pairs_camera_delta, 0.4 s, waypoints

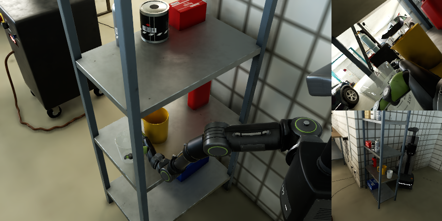R -150 136 1323, -99 -7 9, 12 -69 71, 83, tips 16 -18 107, 25 115 100, 7 117 105, -11 113 105, -32 110 80. Camera 1096, 0 -72 -70

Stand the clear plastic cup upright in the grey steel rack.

position x=+3 y=-13 z=-15 thumb thumb_x=+0 thumb_y=+0 thumb_z=+0 index index_x=+0 index_y=+0 index_z=+0 middle middle_x=+0 middle_y=+0 middle_z=+0 ring ring_x=+0 ring_y=+5 ring_z=-4 little little_x=+1 little_y=-1 little_z=+1
